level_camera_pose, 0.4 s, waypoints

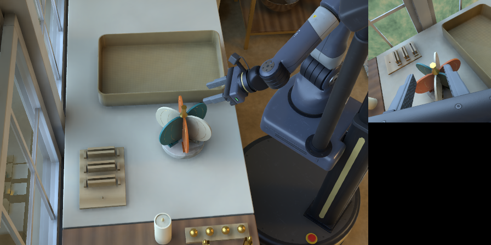R 106 1375 1030, -78 61 14, 18 1 98, 50. Base. Camera 1673, 2 83 56, 100 -2 0
R526844507422561514518501598050 B500500500

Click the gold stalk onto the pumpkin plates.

done
